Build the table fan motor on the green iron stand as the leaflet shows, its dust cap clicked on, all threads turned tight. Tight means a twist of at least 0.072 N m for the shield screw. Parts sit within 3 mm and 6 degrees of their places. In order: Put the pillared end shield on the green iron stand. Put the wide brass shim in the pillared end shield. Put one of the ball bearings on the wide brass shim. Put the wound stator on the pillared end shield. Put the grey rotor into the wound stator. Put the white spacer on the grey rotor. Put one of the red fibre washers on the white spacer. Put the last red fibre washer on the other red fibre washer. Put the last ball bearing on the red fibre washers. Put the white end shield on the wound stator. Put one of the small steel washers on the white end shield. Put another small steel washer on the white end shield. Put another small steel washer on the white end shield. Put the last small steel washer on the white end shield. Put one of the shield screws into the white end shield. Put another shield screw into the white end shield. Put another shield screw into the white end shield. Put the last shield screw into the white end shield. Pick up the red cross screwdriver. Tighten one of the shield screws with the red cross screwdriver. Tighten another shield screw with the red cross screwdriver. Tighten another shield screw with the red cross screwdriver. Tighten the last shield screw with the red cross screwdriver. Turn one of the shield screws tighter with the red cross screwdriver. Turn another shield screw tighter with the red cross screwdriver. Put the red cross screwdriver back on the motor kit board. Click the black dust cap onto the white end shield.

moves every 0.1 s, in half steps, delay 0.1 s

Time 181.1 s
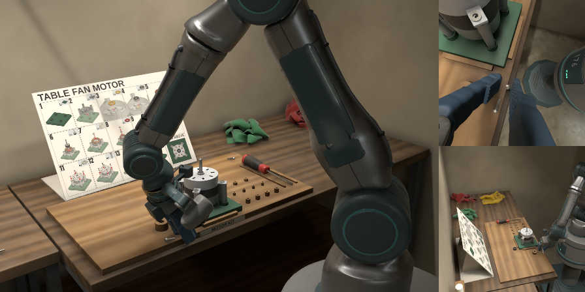C521 R480645484529590532560510420021e517512445

hold
hold
R501500502
hold
R501498502
hold
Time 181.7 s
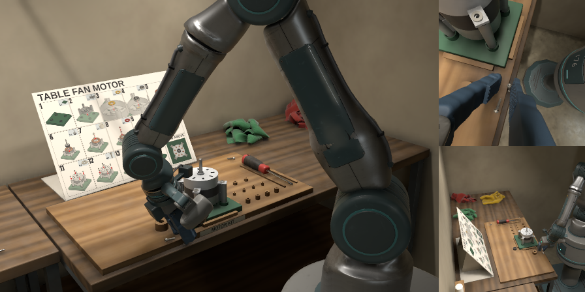C521 R479645484529590532560510420021e517512445

hold
hold
R504498501
R507498502
hold
R508498504
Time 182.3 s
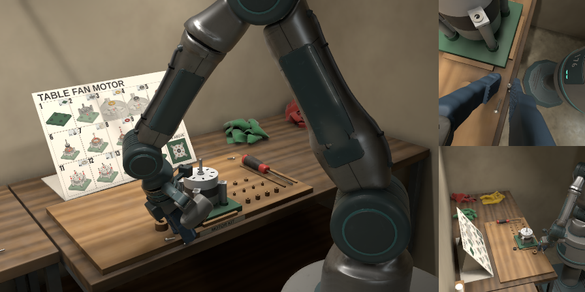C521 R480645484529590532560509420022e517512445

R508498504
R508498504
R508498504
R508498504
hold
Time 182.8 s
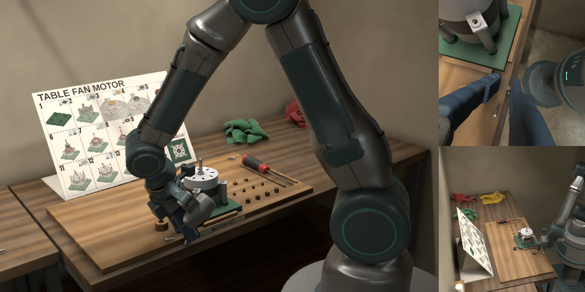C521 R481645485529590532560509420022e518512445

hold
hold
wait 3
R504498501496500501492
R507500502494500502500
R508500504492500503500
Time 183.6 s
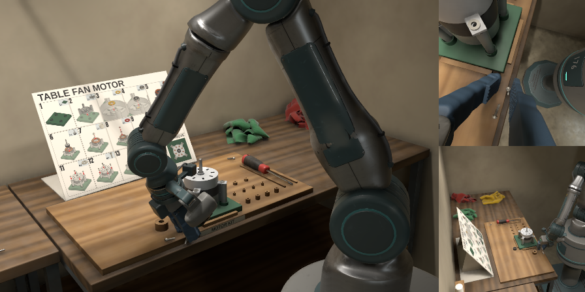C521 R481645485528591531560508420022e518511446

R508500504
R505500502496500501500
R504500501496500501500
hold
hold
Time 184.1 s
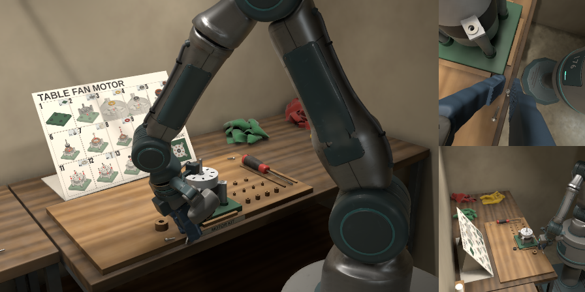C521 R482646486527593527560506420014e520511447

hold
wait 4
R504502501500500500493
hold
hold
hold
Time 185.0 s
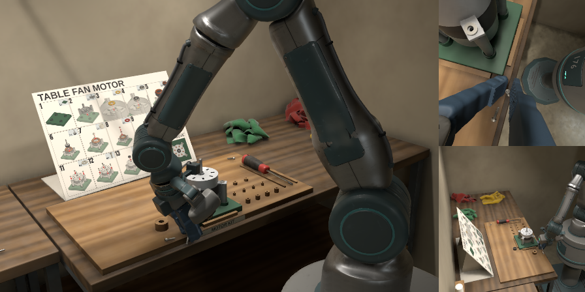C521 R482646486527593527560506420008e520511447

hold
R502496499
R502494499
R502488499
R502482499
R502474499
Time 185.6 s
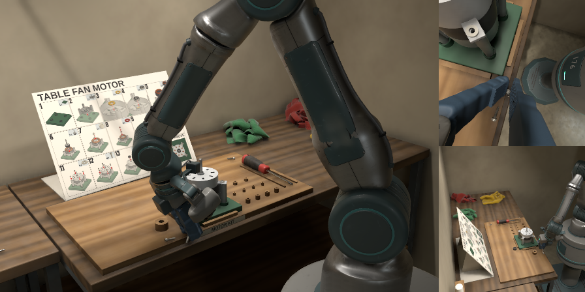C521 R482645486527593527560506420008e521511447

R501470504499500498500
R493466522505500490500
R481468543508500482500
R472476559512500474500
R472484563513502472500
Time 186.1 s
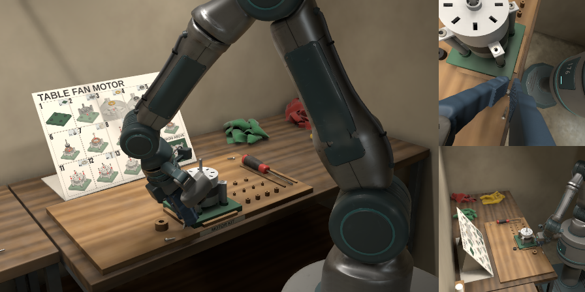C521 R480637492534589530560504420008e521511447

R478496550511502477500
R486506533508500487500
R497506514504498494500
hold
R502498499502500499500
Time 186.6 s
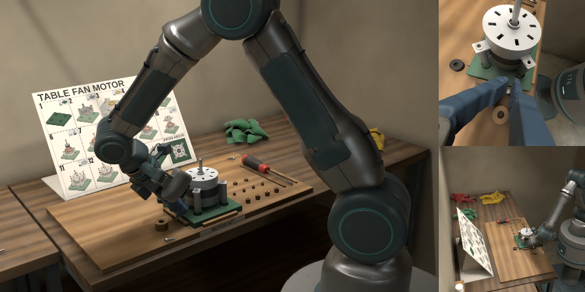C521 R475638501547581535560500420008e508518452

hold
hold
hold
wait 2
R497498497507500513500
R492500494513498523500
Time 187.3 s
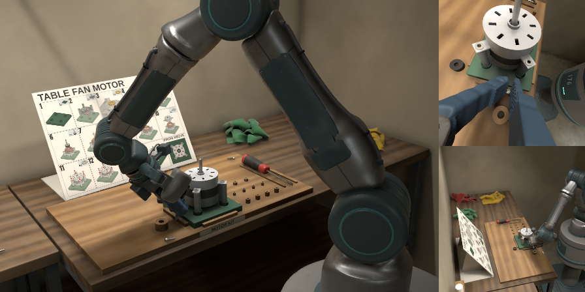C521 R475638501547581536560501420008e508519452

R488498491514498527500
R488498491511498524500
R489498493508500516500
R492496494
R494496494
